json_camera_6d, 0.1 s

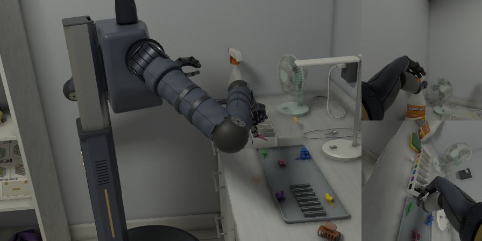R 267 41 1546, 34 89 30, 27 -40 88, 0, tips 16 37 124, 16 56 126, 6 44 68, -10 41 61, -21 40 55. L 69 -218 1820, 98 12 -13, -13 99 -9, 15, tips 15 -32 124, 21 -62 125, 4 -62 125, -13 -62 121, -28 -64 109. Base. Camera 753, -8 -92 -39
{"right": {"position": [0.267, 0.041, 1.546], "rotation": [-0.903, 0.218, 0.371, 0.266, -0.395, 0.879], "gripper": 0.000, "thumb": [0.016, 0.037, 0.124], "index": [0.016, 0.056, 0.126], "middle": [0.006, 0.044, 0.068], "ring": [-0.010, 0.041, 0.061], "little": [-0.021, 0.040, 0.055]}, "left": {"position": [0.069, -0.218, 1.820], "rotation": [-0.115, -0.110, -0.987, -0.129, 0.987, -0.095], "gripper": 0.015, "thumb": [0.015, -0.032, 0.124], "index": [0.021, -0.062, 0.125], "middle": [0.004, -0.062, 0.125], "ring": [-0.013, -0.062, 0.121], "little": [-0.028, -0.064, 0.109]}, "base": [0.000, 0.000, 0.000]}

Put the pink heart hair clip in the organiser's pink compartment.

{"right": {"position": [0.259, 0.015, 1.592], "rotation": [-0.936, 0.159, 0.315, 0.232, -0.395, 0.889], "gripper": 0.001, "thumb": [0.017, 0.042, 0.123], "index": [0.017, 0.050, 0.124], "middle": [0.006, 0.044, 0.068], "ring": [-0.010, 0.041, 0.061], "little": [-0.021, 0.040, 0.055]}, "left": {"position": [0.069, -0.218, 1.820], "rotation": [-0.116, -0.110, -0.987, -0.129, 0.987, -0.094], "gripper": 0.015, "thumb": [0.015, -0.032, 0.124], "index": [0.021, -0.062, 0.125], "middle": [0.004, -0.062, 0.125], "ring": [-0.013, -0.062, 0.121], "little": [-0.028, -0.064, 0.109]}, "base": [0.000, 0.000, 0.000]}
